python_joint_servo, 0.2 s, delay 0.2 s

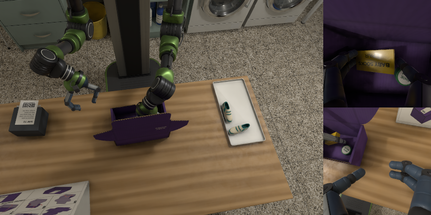R joints 18 3 120 56 -110 67, 532 -228 134, 57 17 -81, 31 -95 2, 48, tips 0 -33 129, 12 32 130, -12 32 131. L joints -17 17 88 33 -76 100, 624 14 28, 35 1 -94, 1 -100 -1, 88, tips 0 52 145, 12 -51 146, -12 -56 146. Torso joints 653. Base. Camera 973 -38 1010, -41 12 -91, 16 98 6
right.servo_j([0.313, 0.045, 2.100, 0.973, -1.923, 1.165])
right.gripper.move(0.048)
right.move_thumb(0.000, -0.033, 0.129)
right.move_index(0.012, 0.032, 0.130)
right.move_middle(-0.012, 0.032, 0.131)
left.servo_j([-0.289, 0.291, 1.543, 0.576, -1.328, 1.747])
left.gripper.move(0.088)
left.move_thumb(0.000, 0.052, 0.145)
left.move_index(0.012, -0.051, 0.146)
left.move_middle(-0.012, -0.056, 0.146)
torso.move(0.653)
base.move(0.000, 0.000, 0.000)

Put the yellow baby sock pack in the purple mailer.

right.servo_j([0.312, 0.045, 2.101, 0.973, -1.924, 1.165])
right.move_thumb(0.000, -0.032, 0.129)
right.move_middle(-0.012, 0.032, 0.130)
left.servo_j([-0.286, 0.301, 1.591, 0.577, -1.380, 1.779])
left.gripper.move(0.091)
left.move_thumb(0.000, 0.053, 0.145)
left.move_index(0.012, -0.054, 0.147)
